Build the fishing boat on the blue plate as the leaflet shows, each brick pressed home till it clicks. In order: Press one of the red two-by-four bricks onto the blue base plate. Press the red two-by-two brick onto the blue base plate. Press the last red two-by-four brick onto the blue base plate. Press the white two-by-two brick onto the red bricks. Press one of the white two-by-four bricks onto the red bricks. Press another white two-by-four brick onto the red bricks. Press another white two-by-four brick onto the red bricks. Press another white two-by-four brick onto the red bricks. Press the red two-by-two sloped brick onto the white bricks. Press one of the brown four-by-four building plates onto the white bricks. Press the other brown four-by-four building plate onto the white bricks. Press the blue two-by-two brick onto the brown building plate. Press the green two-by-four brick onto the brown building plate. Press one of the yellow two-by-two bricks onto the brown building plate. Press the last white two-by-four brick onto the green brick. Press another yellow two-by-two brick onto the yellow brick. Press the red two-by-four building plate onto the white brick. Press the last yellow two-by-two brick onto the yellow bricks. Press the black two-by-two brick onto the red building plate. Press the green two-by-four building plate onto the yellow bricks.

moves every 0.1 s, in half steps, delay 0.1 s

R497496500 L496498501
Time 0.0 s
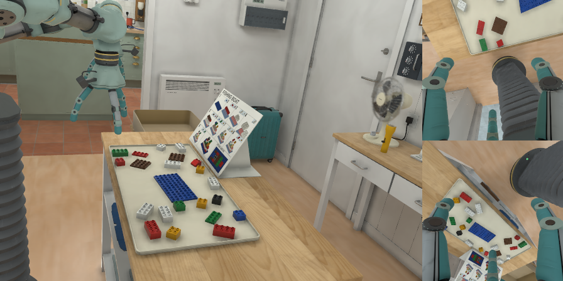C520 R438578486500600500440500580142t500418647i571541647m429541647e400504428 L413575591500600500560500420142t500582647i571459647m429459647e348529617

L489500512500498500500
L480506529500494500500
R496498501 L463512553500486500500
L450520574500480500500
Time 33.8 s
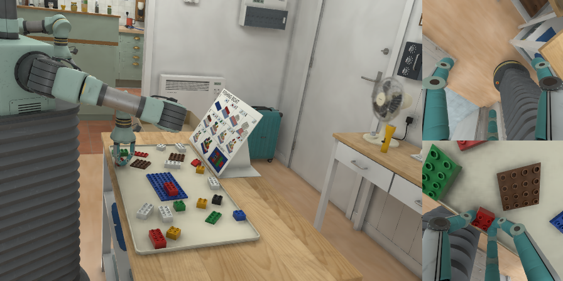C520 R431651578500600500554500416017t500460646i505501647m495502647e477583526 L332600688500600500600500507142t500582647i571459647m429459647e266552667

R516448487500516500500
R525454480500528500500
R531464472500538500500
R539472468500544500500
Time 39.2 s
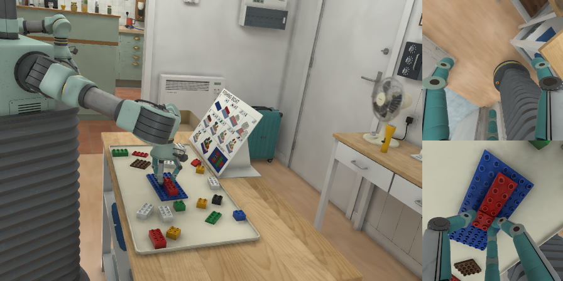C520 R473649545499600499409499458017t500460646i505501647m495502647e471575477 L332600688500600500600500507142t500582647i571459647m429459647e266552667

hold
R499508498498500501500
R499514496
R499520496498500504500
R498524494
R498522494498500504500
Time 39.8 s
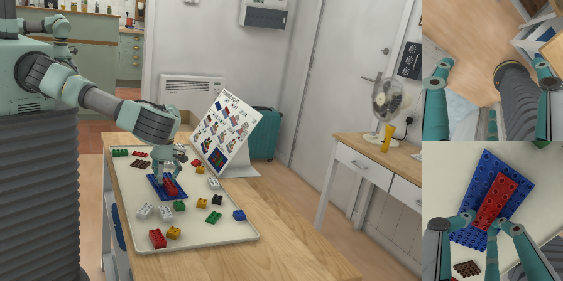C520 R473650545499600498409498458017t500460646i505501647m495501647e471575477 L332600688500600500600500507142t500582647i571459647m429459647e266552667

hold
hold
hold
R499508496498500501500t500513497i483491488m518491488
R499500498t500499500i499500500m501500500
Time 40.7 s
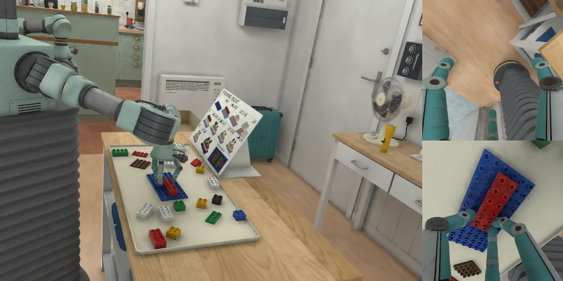C520 R473650545499600498409499458023t500457646i507503648m493503648e471575477 L333600688500600500600500507142t500582647i571459647m429459647e266552667

R498478494t500484500i522513499m477513499
R499460486t500480501i529518500m468519500
R500452462t500487501i526516500
R501452432t500497500
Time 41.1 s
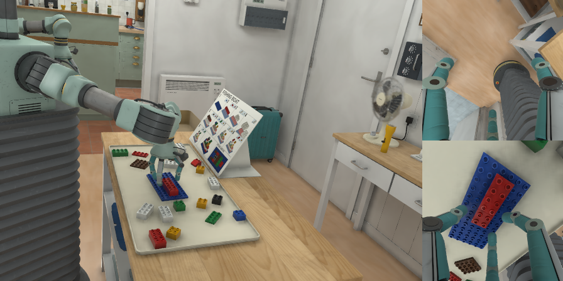C520 R473646544499600499409499458071t500439647i529517647m469517647e471574476 L332600688500600500600500507142t500582647i571459647m429459647e266552667

R503460402t500504499
R505470383t500506500
R506480371t500506500
R506486368500498500500t500506501
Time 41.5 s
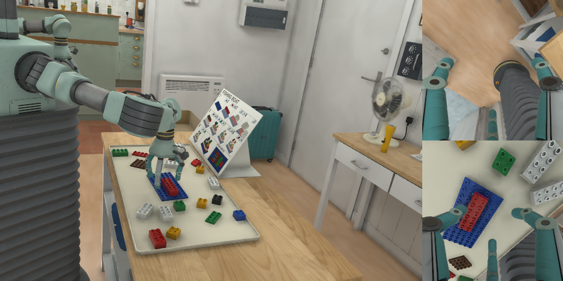C520 R474640526499600499409499458085t500443647i541523647m459523647e462562459 L332600688500600500600500507142t500582647i571459647m429459647e266552667

R505490370t500507500e424436413
R506492371502498499500t500507500
R506494371t500506500
R505498370t500504500
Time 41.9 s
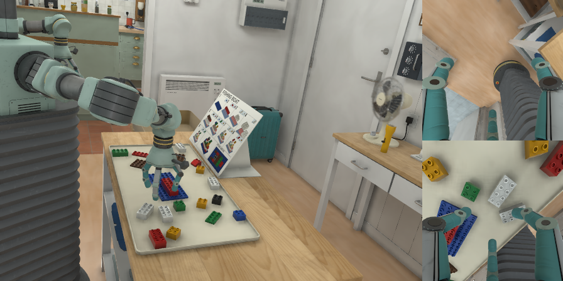C520 R475639504500600499410499457079t500451647i541523647m459523647e448552446 L332600688500600500600500507142t500582647i571459647m429459647e266552667

R505498367
R506500368
R506504368
R505508373502500499500
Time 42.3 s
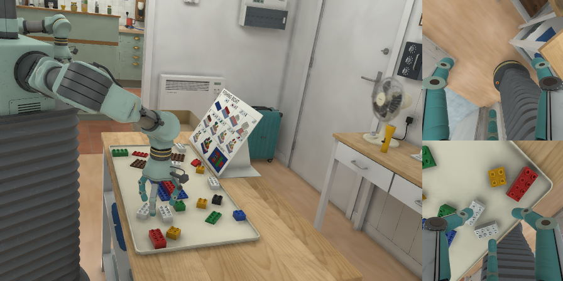C520 R476639485500600500410500457078t500453647i541523647m459523647e439545439 L332600688500600500600500507142t500582647i571459647m429459647e266552667

R503512384e449486475
R504516401
R503524431
R502526458
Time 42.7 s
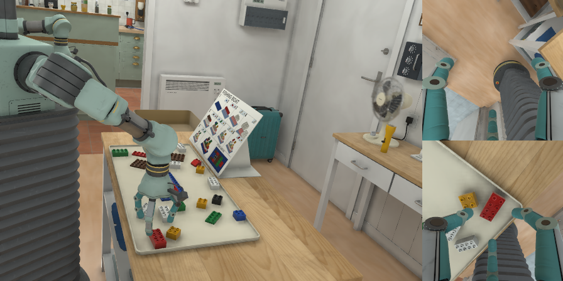C520 R477641466500600501410500457078t500453647i541523647m459523647e429542435 L332600688500600500600500507142t500582647i571459647m429459647e266552667

R499520483
hold
hold
hold
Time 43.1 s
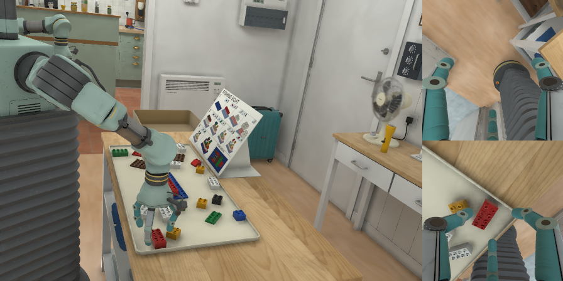C520 R477645463500600500410500457078t500453647i541523647m459523647e429543434 L333600688500600500600500507142t500582647i571459647m429459647e266552667

Rt500497500i492495500m508496500
Ri493496503m507496503
Rt500497500m506497503
R499498498i494497503m506497503
Ri491495501m509495501
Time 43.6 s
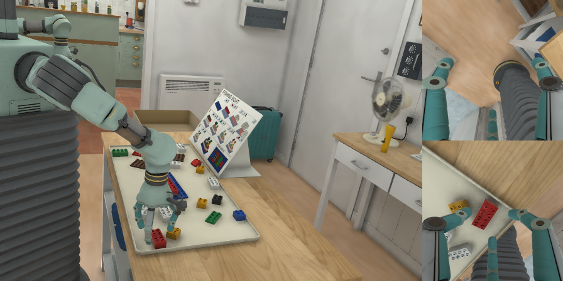C520 R477645463500600500410500457071t500450647i535520649m465520649e429543434 L333600688500600500600500507142t500582647i571459647m429459647e266552667

Ri490494500m510494500
Ri489494499m511494499
Ri489494498m511494498
Ri489494498m511494498
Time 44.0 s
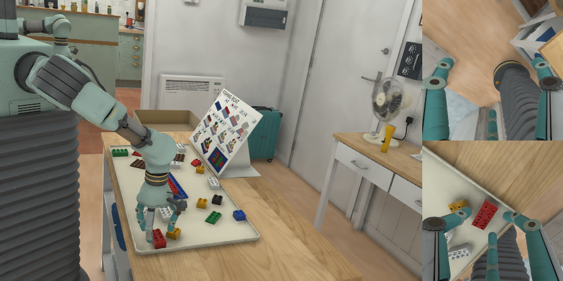C520 R477645463500600500410500457053t500450647i523513650m477513650e429543434 L333600688500600500600500507142t500582647i571459647m429459647e266552667

Ri489494498m511494498
Ri492495498m508495498
hold
hold
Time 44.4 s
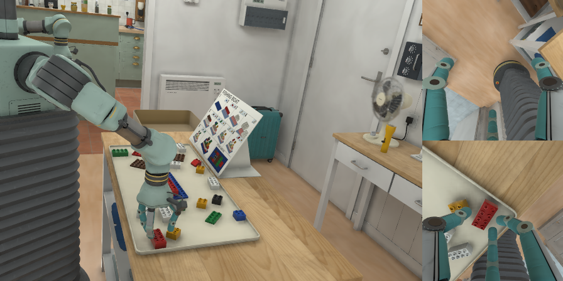C520 R477645463500600500410500457036t500450647i512507647m488507647e429543434 L333600688500600500600500507142t500582647i571459647m429459647e266552667

R496512498
R492528496
R492536496
R493530498
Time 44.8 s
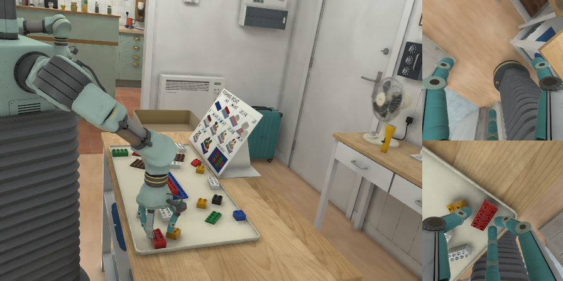C520 R477646463500600500410500457034t500450647i511506647m489506647e430543435 L332600688500600500600500507142t500582647i571459647m429459647e266552667

R497518500
hold
hold
hold
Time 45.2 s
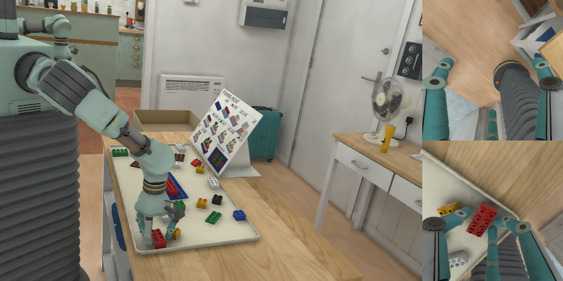C520 R476651462500600500410500457034t500450647i511506647m489506647e431545435 L333600688500600500600500507142t500582647i571459647m429459647e266552667

Rt500504500i496498500m504498500
Rt500505500i495497500m505497500
Rt500505500i495497500m505497500
Rt500505500i495497500m505497500
Rt500505500i496498499m504498499
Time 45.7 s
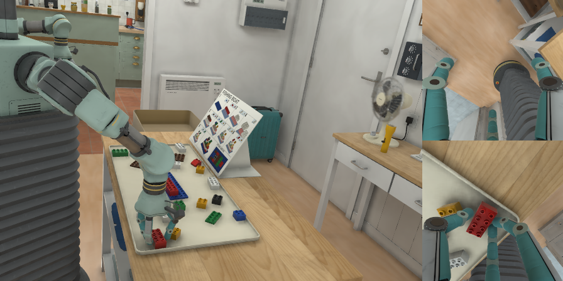C520 R476651462500600500410500457026t500454647i507504647m493504647e431545435 L333600688500600500600500507142t500582647i571459647m429459647e266552667

Rt500505500
Rt500501500i496498498m505498498
Rt500510497i485492490m516492490
Rt500520494i474486480m526486480
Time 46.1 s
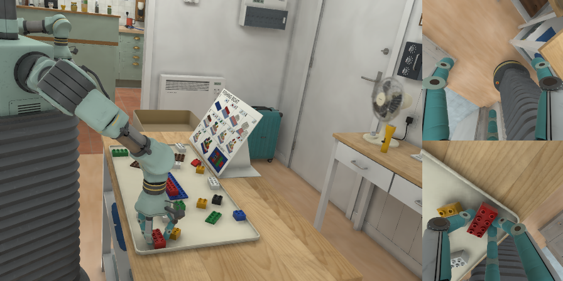C520 R476651462500600500410500457022t500457647i507503648m494503648e431545435 L333600688500600500600500507142t500582647i571459647m429459647e266552667

Rt500527492i468483472m532483472
Rt500525492
Rt500526492
hold
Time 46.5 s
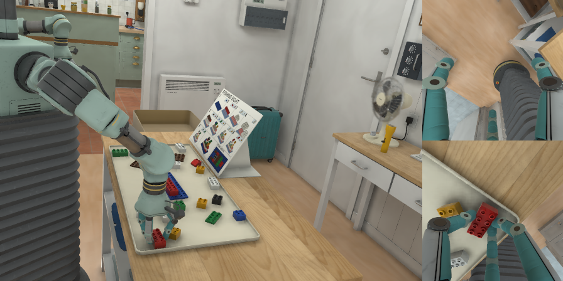C520 R476651462500600500410500457018t500460646i505501647m495501647e431545435 L333600688500600500600500507142t500582647i571459647m429459647e266552667

Rt500525492
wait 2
R498478504
R497460513
R494446541
R492448569e508490506
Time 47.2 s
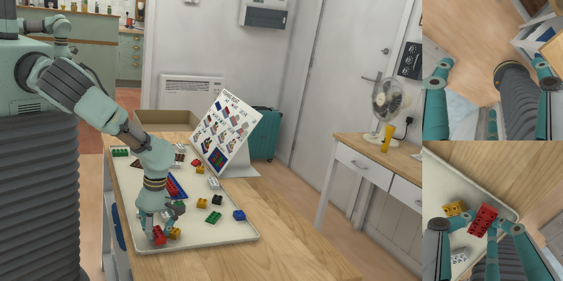C520 R476646464500600500410500457018t500460646i505501647m495501647e430543435 L333600688500600500600500507142t500582647i571459647m429459647e266552667

R488458603e526504513
R488468621e542516520
R486478632e558526530
R485484634e569534537
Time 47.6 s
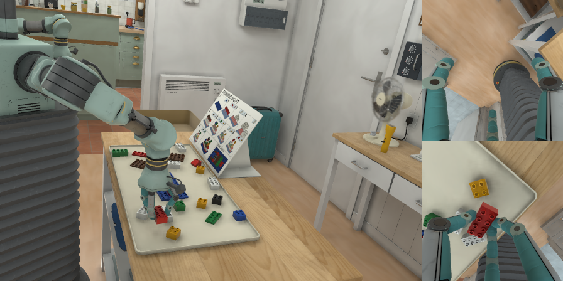C520 R475641480500600500410500457018t500460646i505501647m495501647e433543436 L332600688500600500600500507142t500582647i571459647m429459647e266552667

R485488636e578546548
R485488636
R485492636501500502500
R485494636
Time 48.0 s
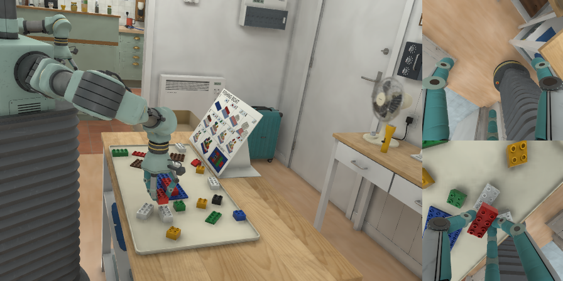C520 R473639506500600500410500457018t500460646i505501647m495501647e449552446 L333600688500600500600500507142t500582647i571459647m429459647e266552667

R485494636
R485496636
R485496636
R485498634
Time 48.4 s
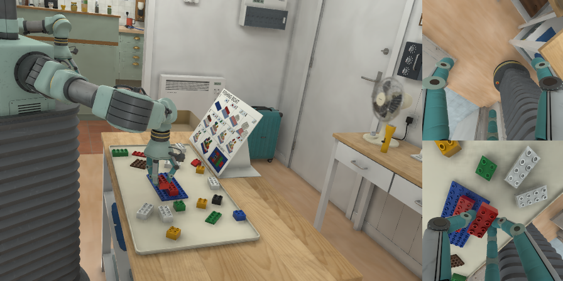C520 R471638529499600500410500457018t500460646i505501647m495501647e463563461 L333600688500600500600500507142t500582647i571459647m429459647e266552667

R487500624
R487502611
R489504591e539534592
R491506572
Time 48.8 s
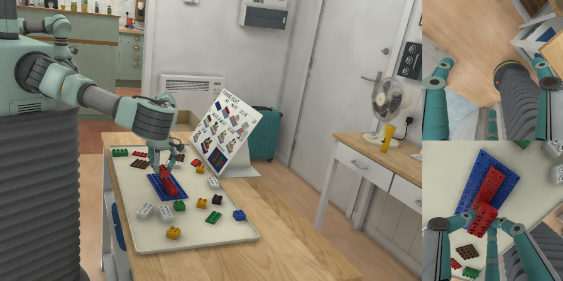C520 R469639549499600500410499457018t500460646i505501647m495501647e472573478 L333600688500600500600500507142t500582647i571459647m429459647e266552667

R494510549502500499500
R496512529
R497514513
R498512504
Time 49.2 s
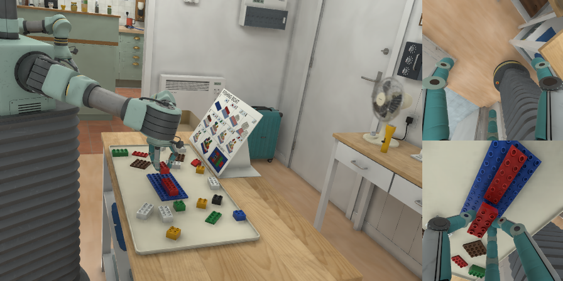C520 R468641555500600501410500457018t500460646i505501647m495501647e474575485 L332600688500600500600500507142t500582647i571459647m429459647e266552667

R499508498
hold
hold
hold
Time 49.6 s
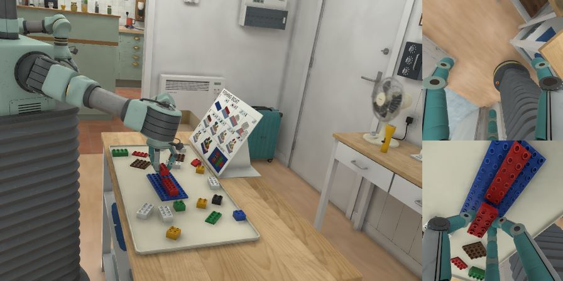C520 R468643555500600501410500457018t500460646i505501647m495501647e474576485 L332600688500600500600500507142t500582647i571459647m429459647e266552667

R502504499501502502500
R504512499
R504518499
R503520497
R501518494
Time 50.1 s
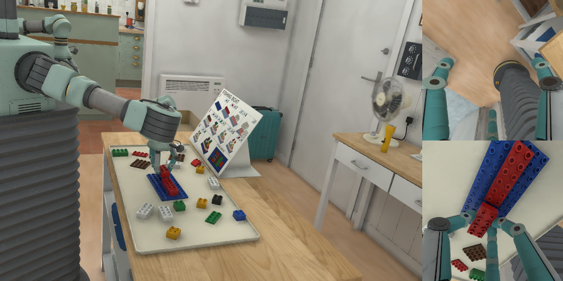C520 R469645556499600501409500458018t500460646i505501647m495501647e474576485 L332600688500600500600500507142t500582647i571459647m429459647e266552667

R501516494
R501512494
R499510496
R499508498
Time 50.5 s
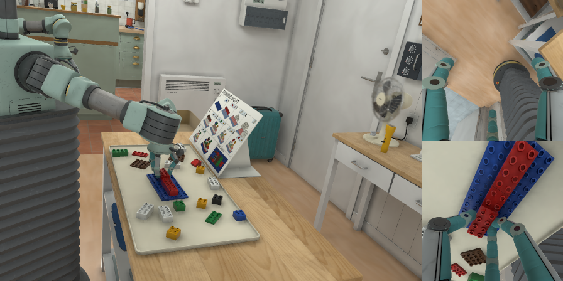C520 R469648555499600501409500458018t500460646i505501647m495501647e474577485 L332600688500600500600500507142t500582647i571459647m429459647e266552667

R499508498
hold
hold
R499502498
hold
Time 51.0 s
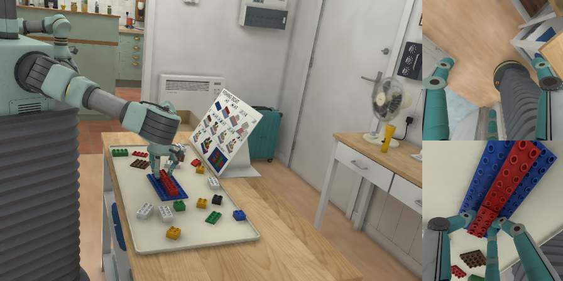C520 R469649555499600501409500458017t500460646i505502647m495502647e474578485 L332600688500600500600500507142t500582647i571459647m429459647e266552667

hold
R499508498498500501500
R497514497
R497520497497500503500
R498524494
R498530494495500504500
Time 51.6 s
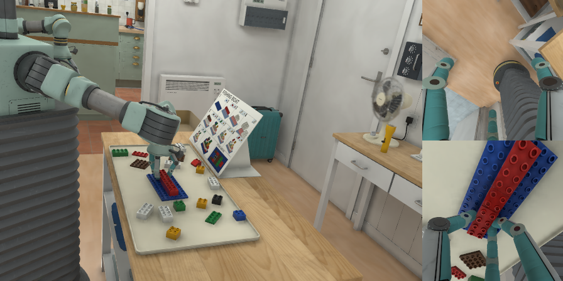C520 R469649555499600501409500458017t500460646i505502647m496502647e474578485 L332600688500600500600500507142t500582647i571459647m429459647e266552667

R498532494495498507500
hold
hold
hold
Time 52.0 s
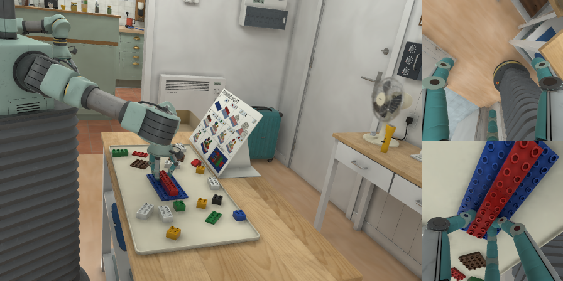C520 R469650555499600500409499458017t500460646i505501646m496501647e474579486 L332600688500600500600500507142t500582647i571459647m429459647e266552667

R499514496498500501500t500519495i475487481m524487481
R499500498502500499500t500507499i491495495m509495495
R499498498t500499500i501500500m499500500
R499498498t500498500i502501500m499501500
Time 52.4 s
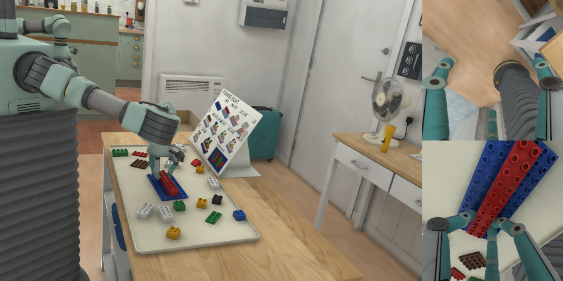C520 R469650555499600501409500458019t500459646i506502647m495502647e474579486 L332600688500600500600500507142t500582647i571459647m429459647e266552667

R499498498t500497500i502501499m498501499
R499492498t500496500i503501499m497501499
R498476501t500488500i516509499m484509499
R498460510500496500500t500481501i527516500m470518500
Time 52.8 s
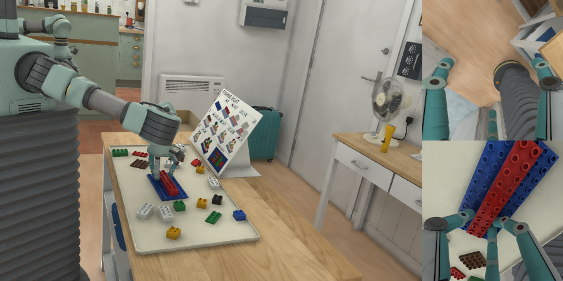C520 R469650555499600501409499458026t500455646i509504646m492504647e474578485 L332600688500600500600500507142t500582647i571459647m429459647e266552667

R493450536500490500500i529518501m471517501
R489450566500482500500t500492500i521513500m479513500
R485458595500472500500t500501500
R483468615499466498500t500504500
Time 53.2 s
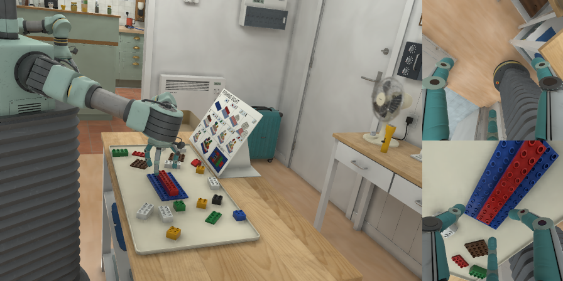C520 R468642562499600501412500452083t500438647i538521647m462521647e475577489 L332600688500600500600500507142t500582647i571459647m429459647e266552667

R481478626500464497500t500506500
R481486629500462497500t500507500i501501500
R481490629502462499500t500507500
R481492629500462500500t500507500
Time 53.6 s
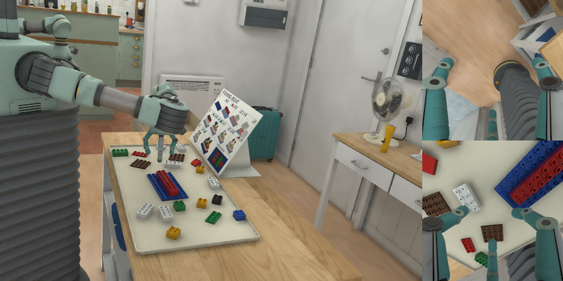C520 R466639583500600500424500435083t500445647i540523646m460523647e479578510 L332600688500600500600500507142t500582647i571459647m429459647e266552667

R481496629500464500500t500506500
R481498629500464500500t500505500
R481502629502464499500
R481506626502462499500
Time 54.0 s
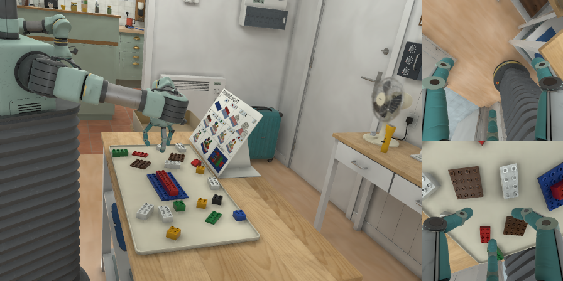C520 R463639605499600500440499420078t500452647i541523646m460523647e477578533 L332600688500600500600500507142t500582647i571459647m429459647e266552667

R483512615502466499500
R486518597502472499500
R491524564502482499500
R495526535502488499500
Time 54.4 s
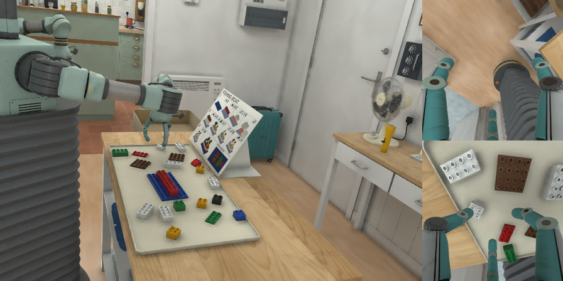C520 R460641624500600499456499410078t500453647i541523646m460523647e471577552 L332600688500600500600500507142t500582647i571459647m429459647e266552667

R497520513
hold
hold
hold
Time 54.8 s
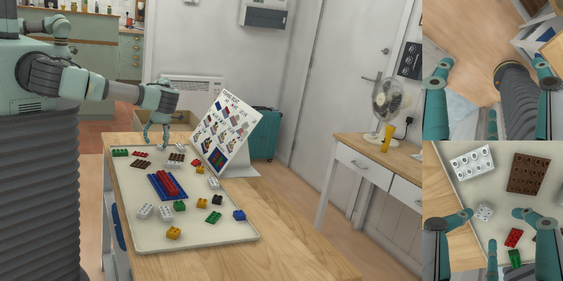C520 R460644627500600500459500409078t500453647i541523646m460523647e468579557 L332600688500600500600500507142t500582647i571459647m429459647e266552667

hold
Rt500495500i491495501m510494501
Ri494497503m506497503
Ri494497503m506497503
Rt500498500i493496502m508496502
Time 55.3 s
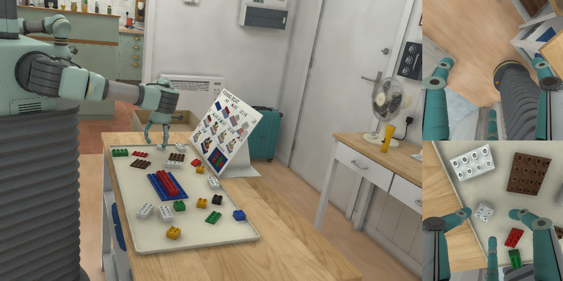C520 R460644627500600500459500409072t500449647i535521648m465520649e468579557 L332600688500600500600500507142t500582647i571459647m429459647e266552667

Ri491495501m510494500
Ri490494500m511493499
Ri489494499m511493498
Ri489493498m511494498
